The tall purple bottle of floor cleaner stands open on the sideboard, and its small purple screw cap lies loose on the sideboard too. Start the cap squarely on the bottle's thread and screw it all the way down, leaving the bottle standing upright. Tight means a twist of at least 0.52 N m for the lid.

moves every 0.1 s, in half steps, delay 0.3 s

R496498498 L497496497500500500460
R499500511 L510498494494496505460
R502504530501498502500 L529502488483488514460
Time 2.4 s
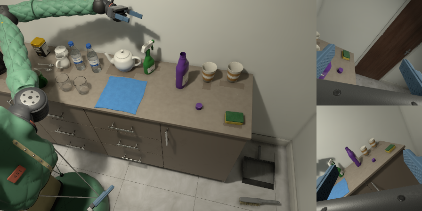C554 R469682294562507578573531439110e391788208 L463668504587507451457461419110e289667520

R504508554503496503500 L555506482470478523473
R508514574504496505500 L576508475458468531500
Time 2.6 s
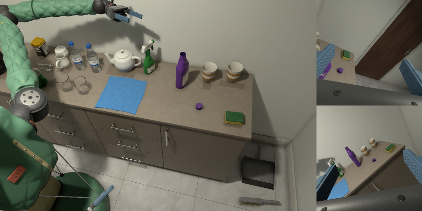C554 R469683294562507578573531439110e391788208 L463667504587507451457460419104e289667520

R509516584504496505500 L584510476453464532500
R507514583503496503500 L581510475455464530500
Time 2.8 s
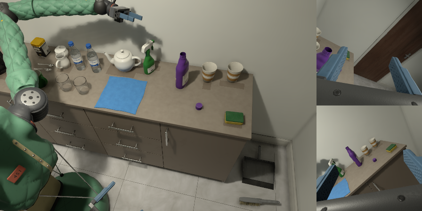C554 R469683298562507578573532440110e392788209 L467668503589509455464452420070e291664520

R505512580501496502500 L577508474455464528500
R506514579501496502500e530514561 L576508475454462526500
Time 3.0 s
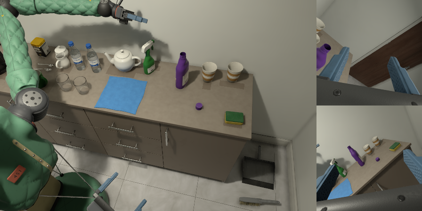C554 R471686309560507580573534442110e397790216 L479670500593515467485432428066e301650518

R506518579501496502500e527516563 L574508476454460523500
R507520583498496501500e527512563 L579510475453458522500
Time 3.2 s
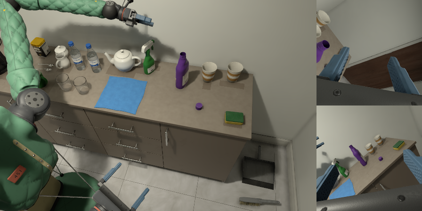C554 R472687316559507580574535442110e399790219 L485671498595519473497423436066e306645517

R508522587498496501500e526510562 L583512471450456521500
R510522586498496501500 L582514470450456519500e622456483
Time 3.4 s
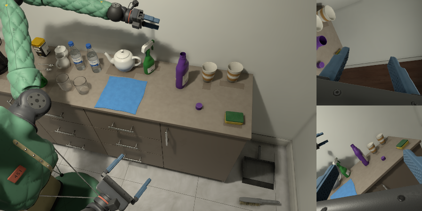C554 R473689324558507581574536444110e402791225 L493672496596524483513414450066e315635515

R509524584497496500500 L581514468449454517500e623472487
R507526583496496498500 L578516468449454514500e624488492
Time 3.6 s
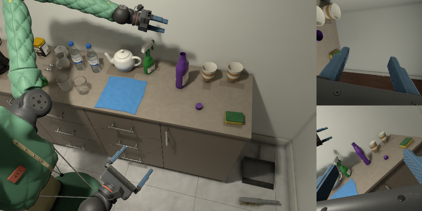C554 R475692336556508582575536445110e406793234 L505674492595531495529408475066e331624510

R509528584494496500500 L578520465451454513500e627500495
R509530584494496500500 L575524462452456512500
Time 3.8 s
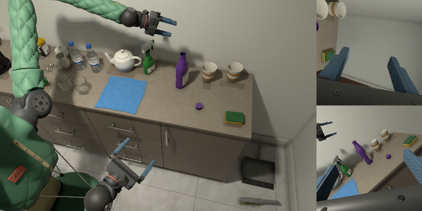C554 R476694342555509583576536445110e407794238 L512676490593536502536407491066e337621509

R507528583493498498500 L573526462452456512500
R508532580493498498500 L569530460452454509500
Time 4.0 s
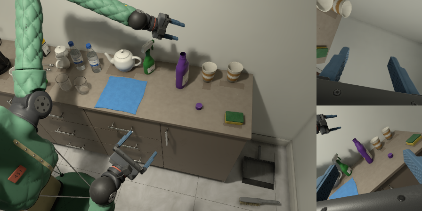C554 R477698352554510583577535446110e409794243 L520678487590542510541410515066e348619508

R509532579493496498500 L563536457454454508500e622520483
R510536580492496496500 L559544452453454506500e621516473
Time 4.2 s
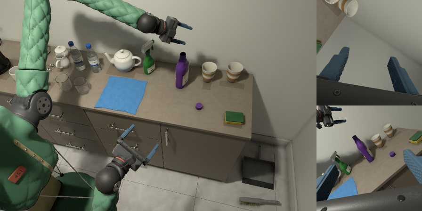C554 R479702363553513584577533446110e412795252 L531683482584551518540419543066e367620506

R509536582490496495500 L554550449453454506500e618512466
R509536579490496495500 L541558449455454506500e606514465
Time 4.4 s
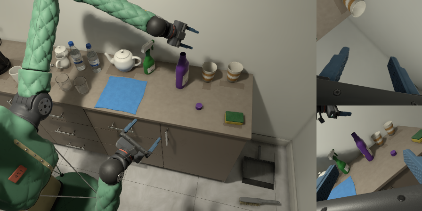C554 R480706372552515584578531446110e413795257 L538687478579557523533429562066e378622505

R509536579490498495500 L527566448457454505500e597516465
R508538580489498496500 L511574448456452503500e586520469
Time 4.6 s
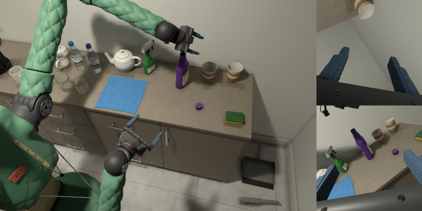C554 R481709378552516584579528446110e414795259 L543691474575561525525439575066e383622503

R509540579489496496500 L497576450457452505500e573522475
R511540578488496495500 L483578452455452506500e563526481
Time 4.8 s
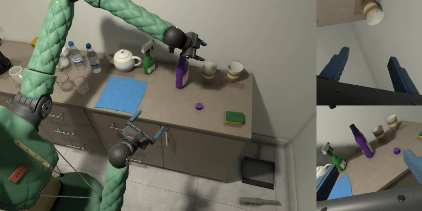C554 R483714389551519584581524446110e416795266 L548700467567569527509456589066e397624498

R513542578486496493500 L476582453455450506500
R513540578486496493500 L472582458458450507500
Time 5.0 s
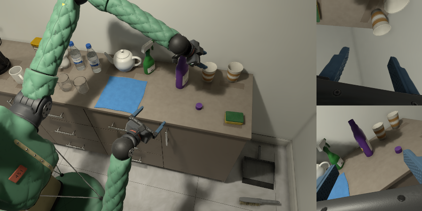C554 R484717396550521584581522446110e417795269 L548706464563573527497467594066e401624497

R515542576486496493500 L472584458460450508500
R517544572486496493500 L475584461461450510500
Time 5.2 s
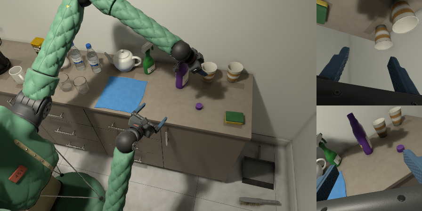C554 R486722404550524584582518446110e418794273 L546715459556579526481482596066e406626495

R518548571486496493500 L476588463459446511500
R519546563488496492500 L481588469462446511500
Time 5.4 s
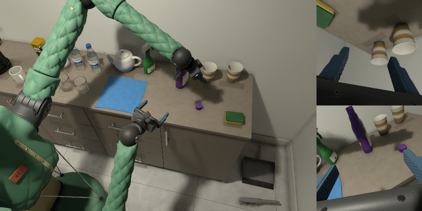C554 R487727412549527583584513447110e420792277 L544724454549584523463496593066e410629494

R517542554489496493500 L487588472463448513500e558544488
R513530537490496495500 L492582478468450512500e555546487
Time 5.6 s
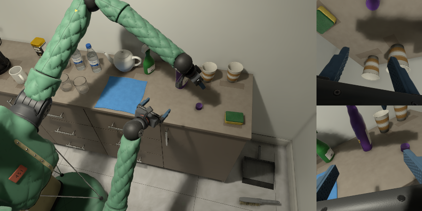C554 R490732420548530582585508447110e422791281 L541734450542589520447507584066e414632494

R508518522495498497500 L497570484472456510500e550548491
R502508509 L499552493479468510500
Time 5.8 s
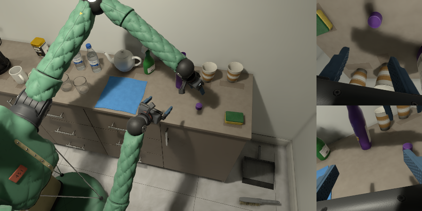C554 R492738427548532582586503448110e423789285 L540744447535593515430515570066e418636494

L500532497487478506500
L499512498
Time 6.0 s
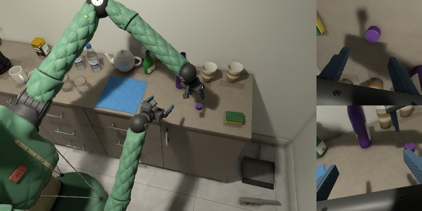C554 R494741430547534581586501449110e424787287 L540753445528595510418518555066e423639493

L497500497
hold
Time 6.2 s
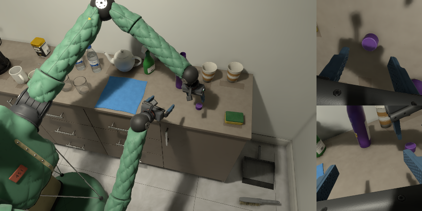C554 R494742431547534581586500449110e424787288 L540758445524597506412519544066e426643493

hold
hold
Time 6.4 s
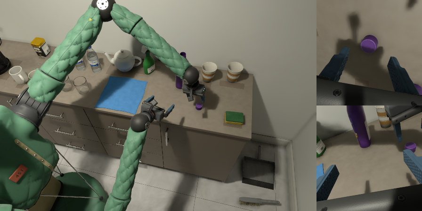C554 R494742431547534581586500449110e424787288 L540759445523597506411519542066e427644492

hold
R496494498 L496494498
R495492497 L495492497
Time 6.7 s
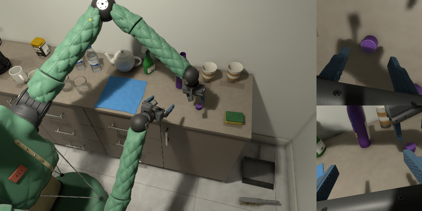C554 R494742431547534581586500449110e424787288 L540759445524597506411519542066e427644492

hold
hold
hold
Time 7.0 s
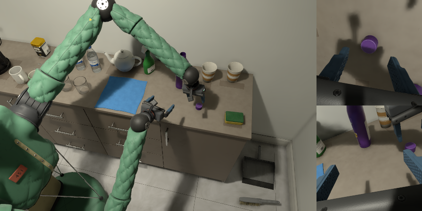C554 R494741431547534581586500449110e424787288 L540759445524597506411519542066e427644492

L503508503497500505500
L511520507495500512500
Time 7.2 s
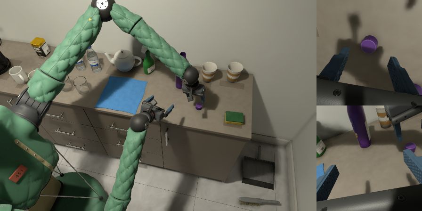C554 R494741431547534581586500449110e424787288 L540759445524597506411519542066e427644492

L518536511496500520500
L519544513495500525500
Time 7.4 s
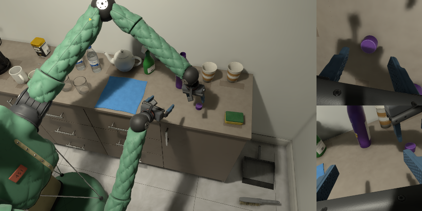C554 R494741431547534581586500449110e424787288 L540759445523597506411519542066e427644492

L513550510495500525500
L508552506494500521500
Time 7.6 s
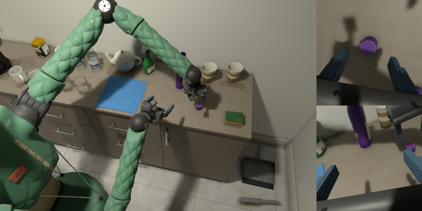C554 R494741431548534581586500449110e424787288 L542763446516599503410513542066e431648491

L501544502495500512500
L497536500
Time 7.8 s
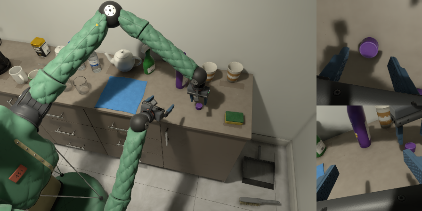C554 R494741431547534581586500449110e424787288 L544768447508600502409506541066e434651490

L496524498
R497496500 L497514500
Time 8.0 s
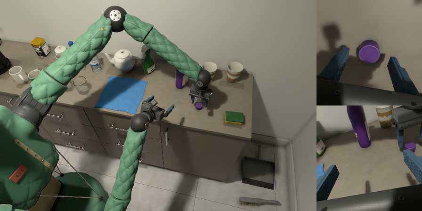C554 R494741431547534581586500449110e424787288 L545775448500600499409501541066e440657488

L499506498
hold
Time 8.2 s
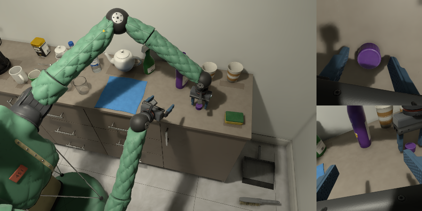C554 R494741431547534581586500449110e424787288 L545778448500600499409500541066e441659488

hold
L497494500500500500460
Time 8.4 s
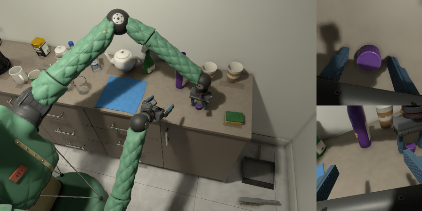C554 R494741431547534581586500449110e424787288 L545779448500600499409500541066e441659487

L497494500500500500460
R497496497 L497494500500500500460
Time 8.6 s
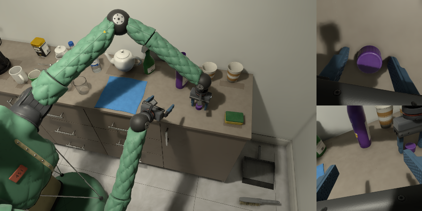C554 R494741431547534581586500449110e424787288 L545779448500600499409501541066e441659487

L496496498502500499460
L496496498502500499490
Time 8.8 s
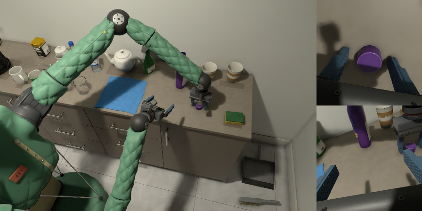C554 R494741431547534581586500449110e424787288 L545779448500600499409500541058e441659487

L499496498500500500490
L497496500500500500490
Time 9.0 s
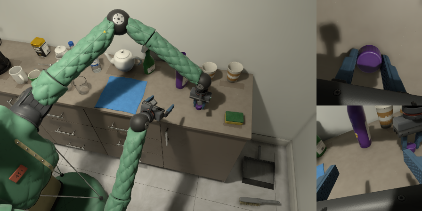C554 R494741431547534581586500449110e424787288 L545779448500600499409500541038e441659487

hold
hold
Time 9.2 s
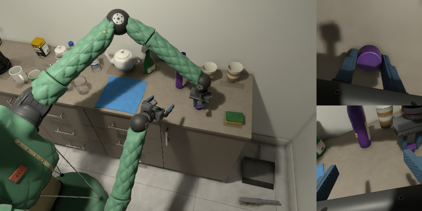C554 R494741431547534581586500449110e424787288 L545779448500600499409501541038e441659487

R497496500
hold
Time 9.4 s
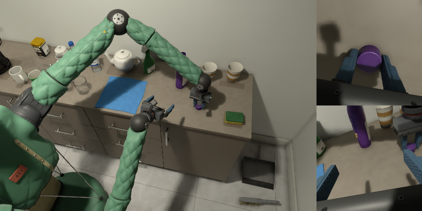C554 R494741431547534581586500449110e424787288 L545779448500600499409501541038e441659487

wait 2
L497470500501500502500
L496442501501498502500
L492410506501488502500
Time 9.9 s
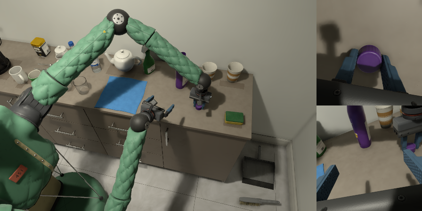C554 R494741431547534581586500449110e424787288 L545779448500600499409501541038e441659487

L489394515501478502500
L485384523500470500500
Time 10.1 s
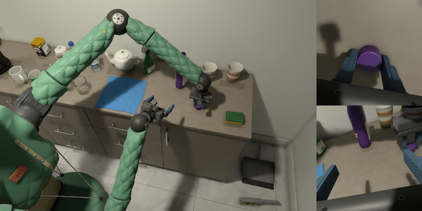C554 R494741431547534581586500449110e424787288 L545776448500600500409500541038e440657488

L482388528500466500500
L477390535501464502500
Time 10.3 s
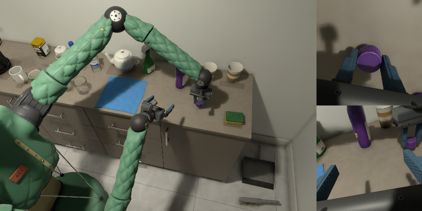C554 R494741431547534581586500449110e424787288 L544770449500600500408500538038e438655489

L477394538501462502500
L475392542502462499500e465464506
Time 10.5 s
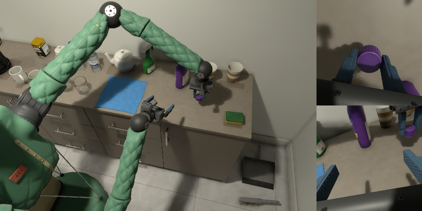C554 R494741431547534581586500449110e424787288 L543758451500600500404500528038e433650491

L472396545502464499500
L467398551501462502500
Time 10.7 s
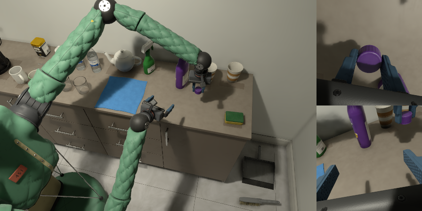C554 R494741431547534581586500449110e424787288 L541744456499600500401500512038e425644494

L463408558501462502500
L459422569501462502500
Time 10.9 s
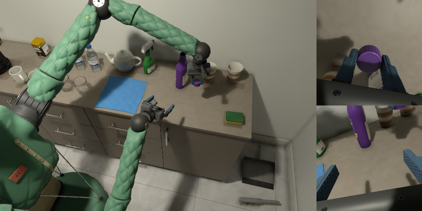C554 R494741431547534581586500449110e424787288 L539736459500600500400500502038e422641495

L454436579501464502500
L449456588500464500500
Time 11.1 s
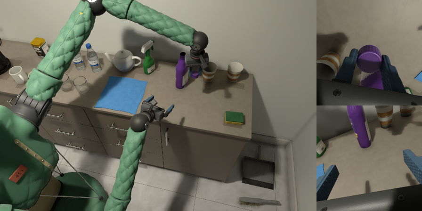C554 R494741431547534581586500449110e424787288 L535723466500600500401500484038e413636498

L445470593500462500500
L449486585501466502500
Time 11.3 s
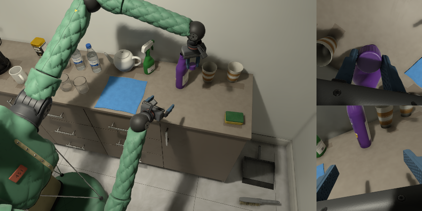C554 R494741431547534581586500449110e424787288 L531716474500600500404500471038e407635502

L457492570501472502500e476508518
L467496551503480500500
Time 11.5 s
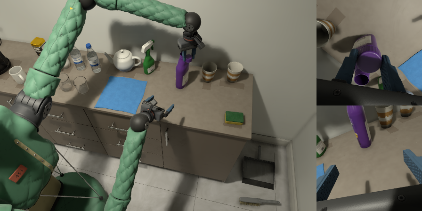C554 R494741431547534581586500449110e424787288 L527713481500600500408500462038e403635504

L477496535503486500500
L487498516
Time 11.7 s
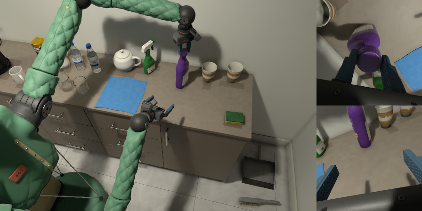C554 R494741431547534581586500449110e424787288 L522711490500600499413500450038e397637508

L494498505500498500500
hold
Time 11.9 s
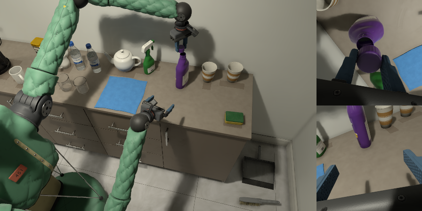C554 R494741431547534581586500449110e424787288 L519711496500600500418500443038e393637510

hold
hold
